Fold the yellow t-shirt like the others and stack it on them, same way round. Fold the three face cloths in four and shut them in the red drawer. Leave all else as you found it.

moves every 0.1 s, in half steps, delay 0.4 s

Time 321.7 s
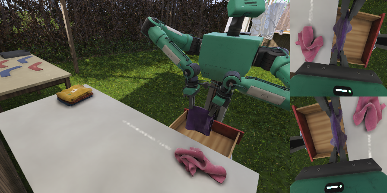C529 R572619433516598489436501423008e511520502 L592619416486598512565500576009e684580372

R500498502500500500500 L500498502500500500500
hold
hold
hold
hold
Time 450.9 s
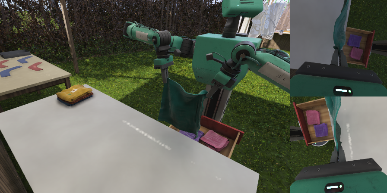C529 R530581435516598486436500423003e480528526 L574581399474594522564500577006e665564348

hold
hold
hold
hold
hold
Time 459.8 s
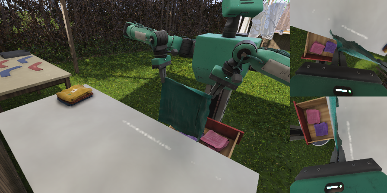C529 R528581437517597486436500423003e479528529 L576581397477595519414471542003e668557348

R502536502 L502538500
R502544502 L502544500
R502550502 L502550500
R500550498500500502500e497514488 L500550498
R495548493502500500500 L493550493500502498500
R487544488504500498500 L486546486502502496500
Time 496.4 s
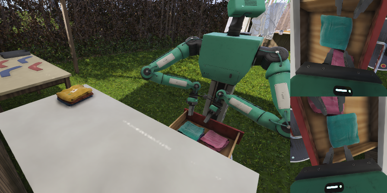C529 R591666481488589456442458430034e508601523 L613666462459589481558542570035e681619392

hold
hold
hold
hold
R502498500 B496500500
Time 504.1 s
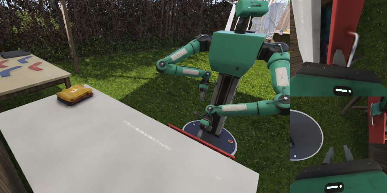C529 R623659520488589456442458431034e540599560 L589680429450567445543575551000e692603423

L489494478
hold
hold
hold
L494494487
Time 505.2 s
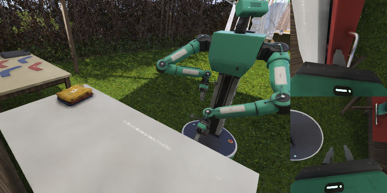C529 R623659520488589456442458431034e540599560 L582680421450567445543575551000e688601423

L492494483
L492494483
L492494483
L492494483
L492494483
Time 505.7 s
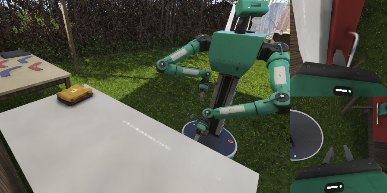C529 R623659520488589456442458430034e540599560 L580680419450567445543575551000e687601424

L492494483
L492494483
hold
L494494483
L492494483
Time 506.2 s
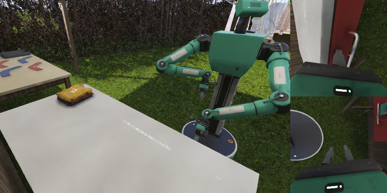C529 R623659520488589456442458431034e540599560 L579680418450567445543575551000e686601424

L490494481
L490494479
L489494478
L487494476
L500500500500500500500
hold
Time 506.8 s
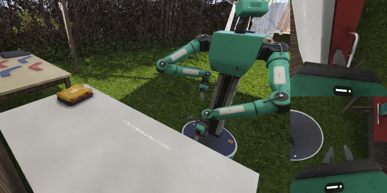C529 R623659520488589456442458431034e540599560 L579680417450567445543574551000e686601424

hold
hold
hold
hold
L509490509
L521480523502500500500
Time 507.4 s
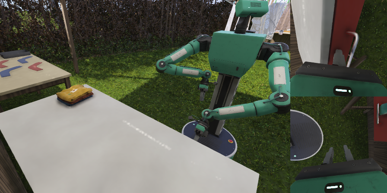C529 R623659520488589456442458430034e540599560 L579680418450567445543574552000e686601424

L532472536502500498500
L539468541502500498500e522484483
L545464542504502497500
R502498500500500500540 L550462538507502495540
R502498500500500500540 L552460535509500495540
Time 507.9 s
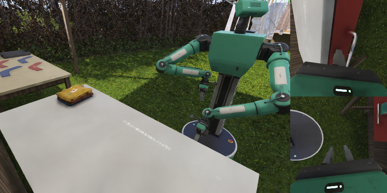C529 R623659520488589456442458430034e540599560 L581679420450568446543574552000e688601423

R502500502500500500540 L555460531511500493540
R502500502500500500540 L557458527511502493540
R500498500500500500536 L557458527513502494540e541468479
R500498500 L557460527513502494540e539466481
L557460527513502494525
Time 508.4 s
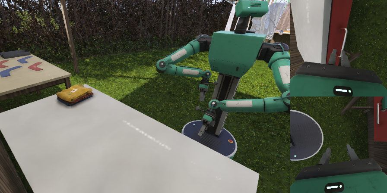C529 R623659520488589456442458430064e540599560 L593669430452572450546569555027e697596418

R502500502 L557460527513502492500
L555460527511502491500
L551462524511502493500
L546466522511502495500
L536472518509502495500
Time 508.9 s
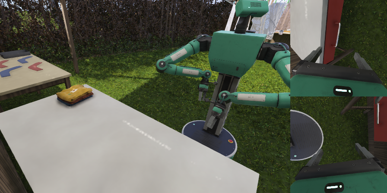C529 R623659520488589456442458430110e540599560 L609658437456580459551559562110e709588412

L529480514506500497500
L515488508
hold
hold
L500500502
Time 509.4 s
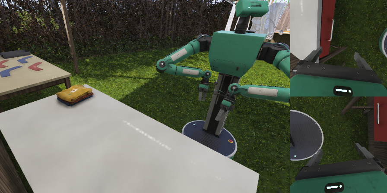C529 R623659520488589456442458430110e540599560 L623648444461587469556549567110e720581409

hold
hold
L502498502
hold
hold
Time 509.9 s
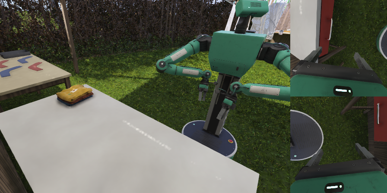C529 R623659520488589456442458430110e540599560 L624647444461587470556548567110e721581409

hold
hold
hold
hold
hold
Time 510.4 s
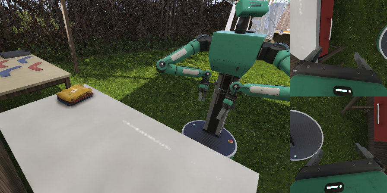C529 R623659520488589456442458430110e540599560 L624647444461587470556548567110e721581409

done
